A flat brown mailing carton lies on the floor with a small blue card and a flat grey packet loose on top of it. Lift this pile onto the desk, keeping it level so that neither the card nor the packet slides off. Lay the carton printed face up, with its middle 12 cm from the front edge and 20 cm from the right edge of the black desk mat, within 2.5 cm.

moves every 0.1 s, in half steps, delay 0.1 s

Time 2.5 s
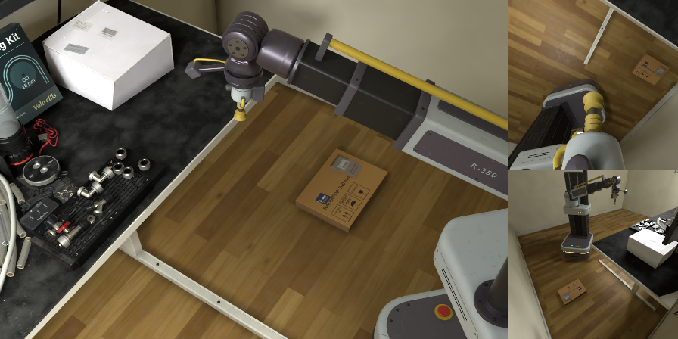C549 R487710464491600499489500599040e514669456

hold
R500504500
R500518500e500518500
R500534500e500536500
R500548500e500548500
R500554500e500554500
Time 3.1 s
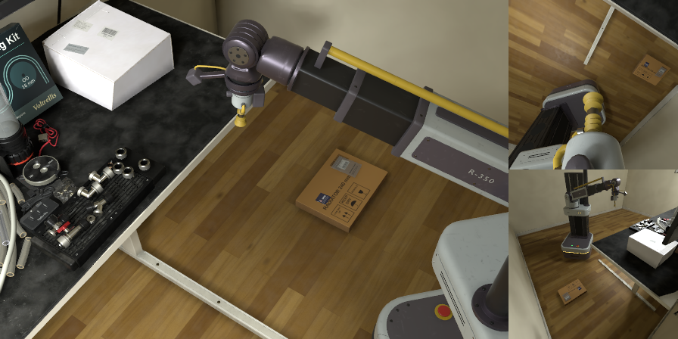C549 R487715464491600499489500599040e514673456

R500556500e502554501
R500550500e500550500
R502542501e500544500
R502530501e501534503
R500514500
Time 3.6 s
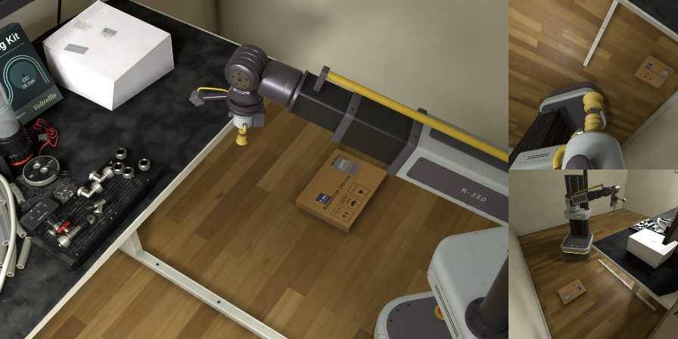C549 R487728464491600499489500599040e514686456

hold
hold
hold
hold
hold
R507512511500502500500
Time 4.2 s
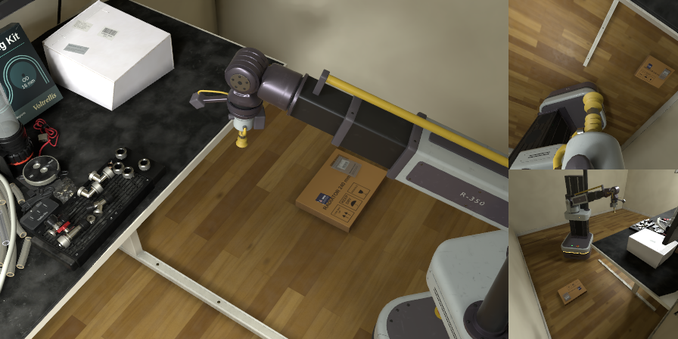C549 R487729464491600499489500599040e514688456

R514526522501504503500
R523546538502506505500
R532562549506508508500
R538574562509506516500
R541582567513506524500
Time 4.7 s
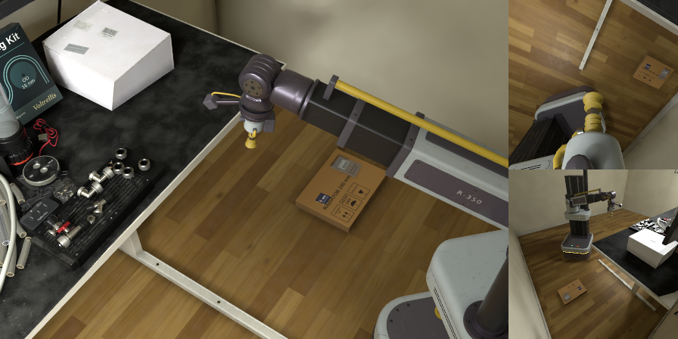C549 R493740473486599503494496600040e520696461

R542584567518504527500
R544584570522504529500
R544584570524504527500
R542582567525504526500
R542584567527504526500
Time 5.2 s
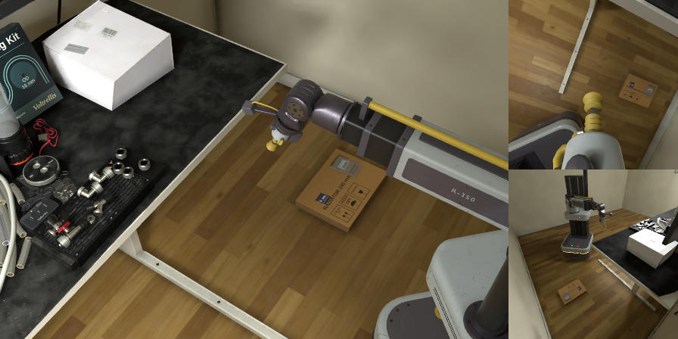C549 R504762491464591520501478598040e541718467

R542584569528504524500
R542582569528504522500
R542584569529506520500
R542582567526506515500
R542584569522506510500
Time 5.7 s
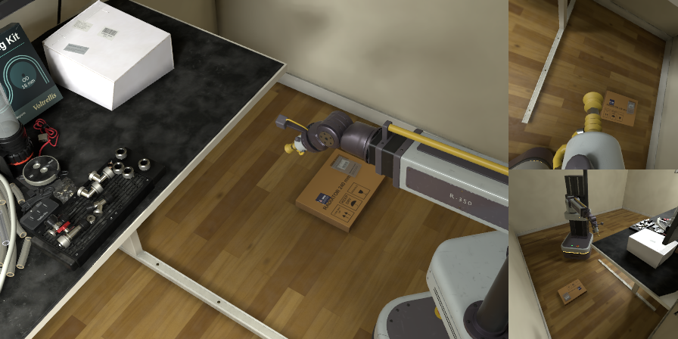C549 R515784509448574543511456589040e558742472

R542584569516506503500
R542586569511506498500
R542584569509506492500
R544584570507506492500
R544584570505504491500
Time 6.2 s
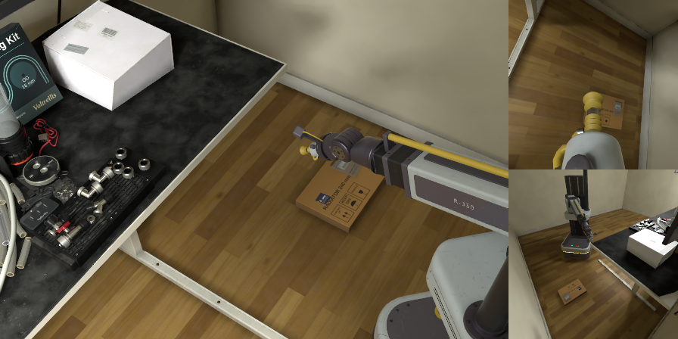C549 R526807527450568554515446583040e566764482

R542584569505504491500
R541584567507504492500
R542584567507504492500
R542586567504504493500
R542586567504504493500
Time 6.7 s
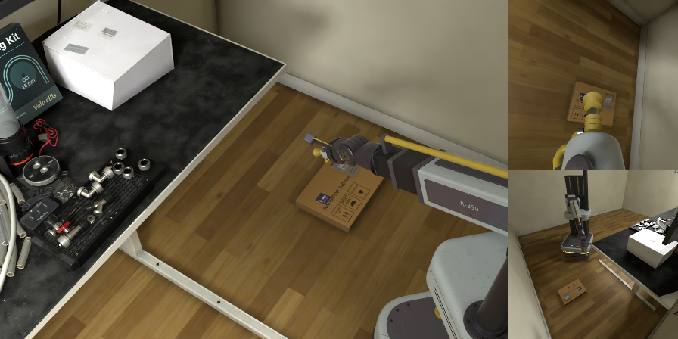C549 R537829545457568559514440579040e571783497

R541588567505504491500
R541586567502504488500
R541588567494502485500
R541588565485502482500
R539588564480502478500
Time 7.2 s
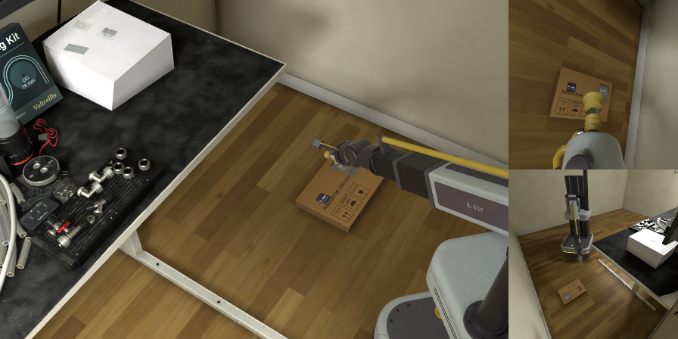C549 R548852562465572560510439579040e575803513

R538588562474500476500
R538590562472498476500
R538592562472498478500
R537594559471498480500
R535596558469498481500
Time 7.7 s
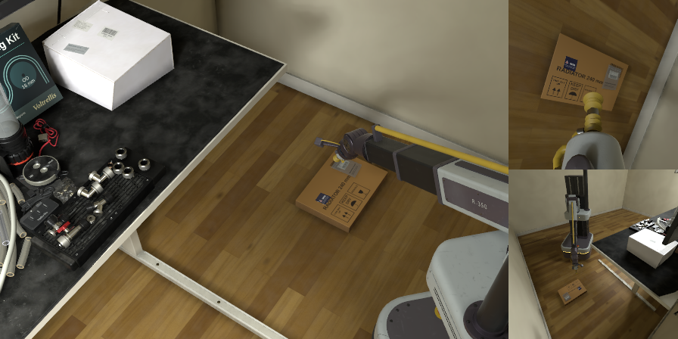C549 R558876579481589540499459591040e576818537

R534596556469496481500
R532598553470496483500
R530602548467496485500
R527602545469496485500
R521596537474496489500
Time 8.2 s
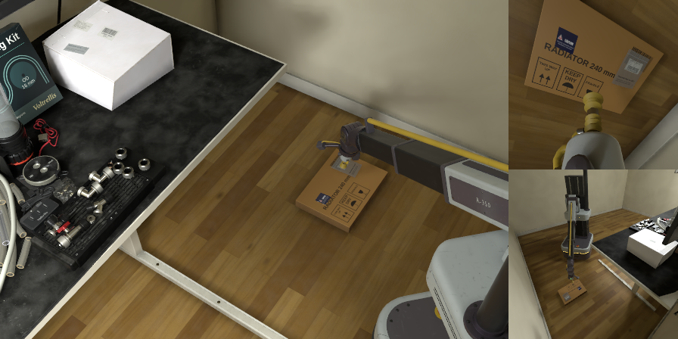C549 R567902592495599513491487599040e577838564

R516590527480498491500
R512570515487500495500
R506548506
R501522503
hold
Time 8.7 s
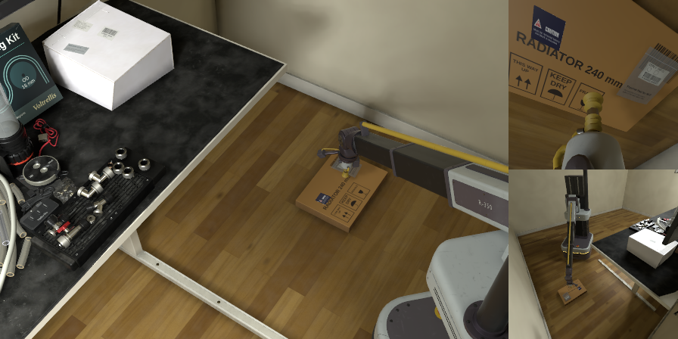C549 R570921598500600500490500599040e577857578

hold
hold
R499516502
R499534504500500500460
R497554503
R497564503
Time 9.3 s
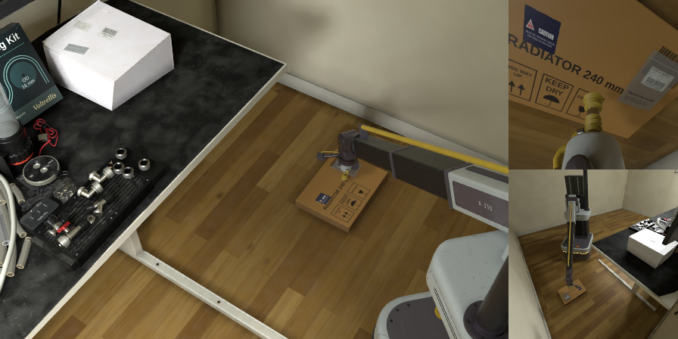C549 R570925598500600500490500599040e577861579

R499558502
R499544502
R500530500
R500522500
R500516500
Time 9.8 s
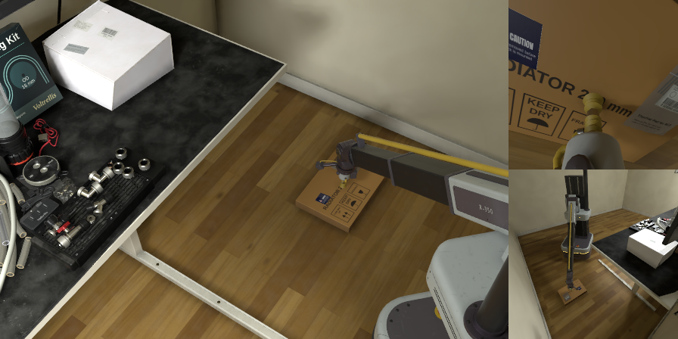C549 R570937598500600500490500599000e576873580

hold
hold
R500506500
R500496500
R500482500
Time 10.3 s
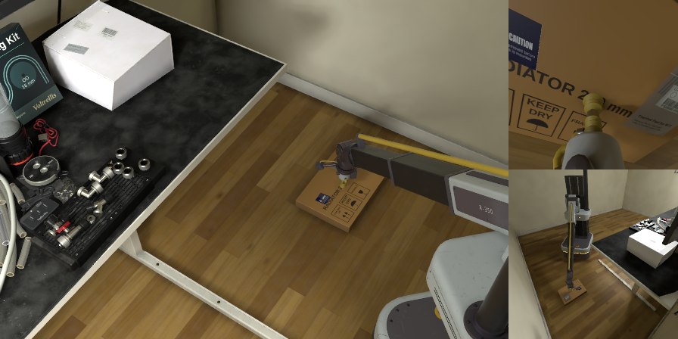C549 R570937598500600500490500599000e576873580

R500462500
R499440496
R497424490
R493410483
R491408476
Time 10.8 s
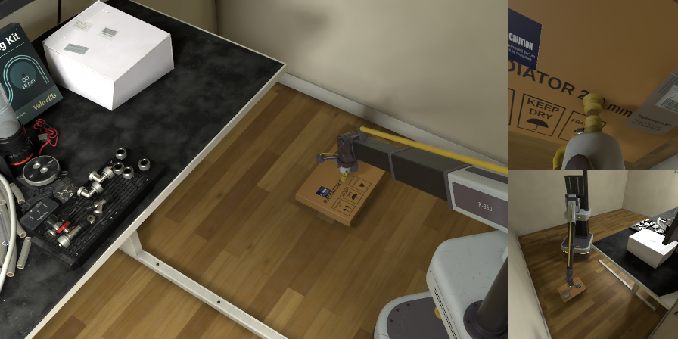C549 R569923597500600500490500599000e576863579

R492416474
R493426478
R493446483
R496464488
R498482495
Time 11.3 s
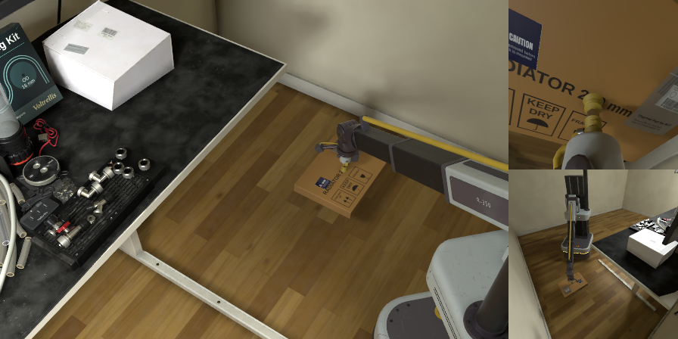C549 R567905592500600500490500599000e575844572

hold
hold
R498484495
R496466488
R493440478
R491424471
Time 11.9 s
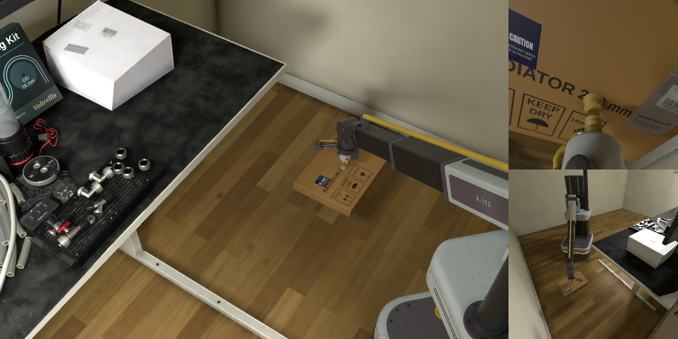C549 R567901590500600500490500599000e574839571

R488406466
R487396464
R486390461
R486392461
R486394461
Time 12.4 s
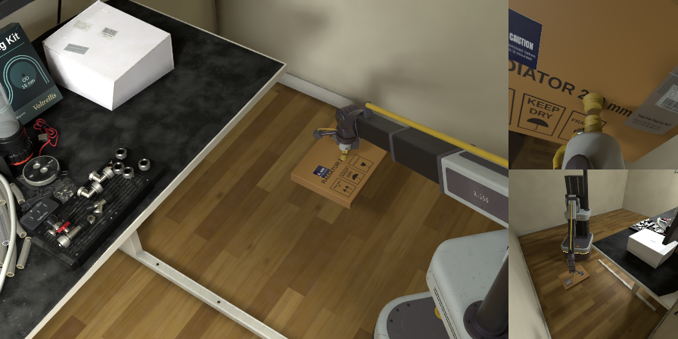C549 R563876581500600500490500599000e572816561

R486394461
R486392461
R486392461
R486392461
R486392461
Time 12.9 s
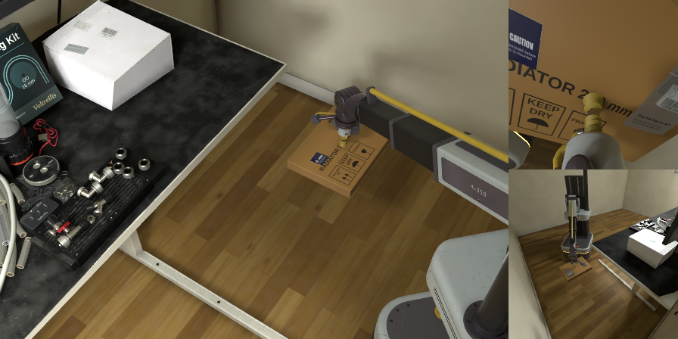C549 R560849571500600500490500599000e570791550

R488394462
R486392461500498500500
R486394461
R486394461
R486394461
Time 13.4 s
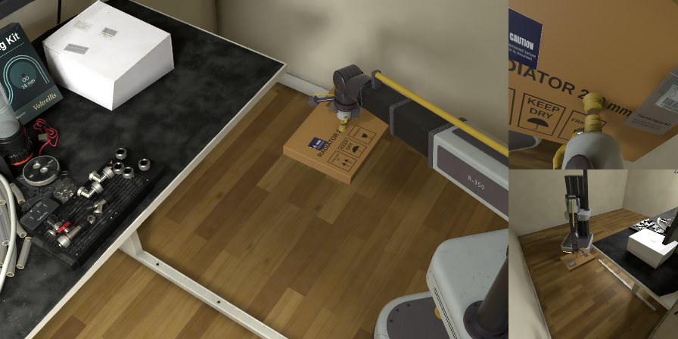C549 R556820561500600500489500599000e567766540

R486394461
R488392462
R487392464
R485394463
R484394461
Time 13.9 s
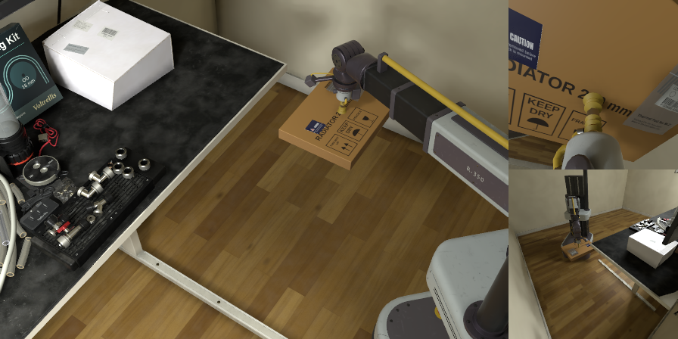C549 R552792551500600500489500599000e565742530

R481394462
R476394464
R467398466
R459402467
R446406471
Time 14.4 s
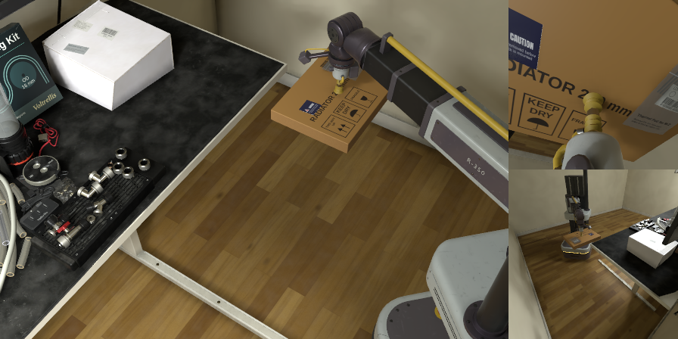C549 R546765541500600500489500599000e560718521

R434412475
R420424481
R407438487
R398456497
R391472503
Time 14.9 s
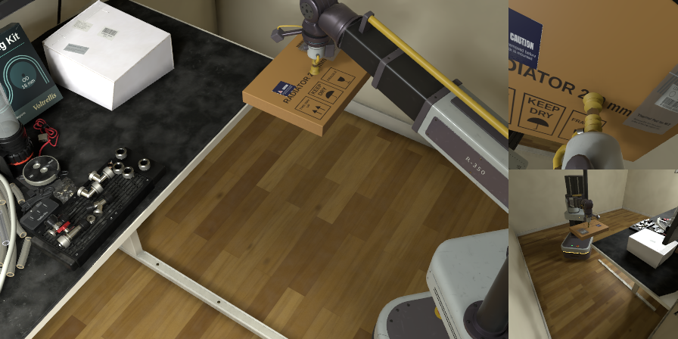C549 R528743535500600500489500599000e544700517

R387484508
R388494512
R385498514
R385502514
R385504514
